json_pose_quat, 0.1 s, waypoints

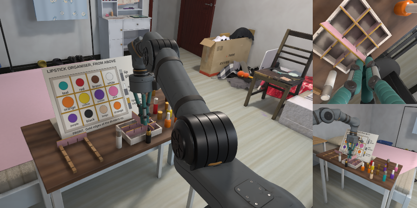R 642 -176 843, -19 0 -98, 0 -100 0, 7. Base. Camera -8 297 1375, 68 -55 -48, -60 -80 6
{"arm": {"position": [0.642, -0.176, 0.843], "rotation": [0.000, -0.996, -0.001, 0.094], "gripper": 0.007}, "base": [0.000, 0.000, 0.000]}

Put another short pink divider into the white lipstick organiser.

{"arm": {"position": [0.641, -0.175, 0.834], "rotation": [0.003, -0.996, -0.003, 0.094], "gripper": 0.000}, "base": [0.000, -0.001, 0.000]}
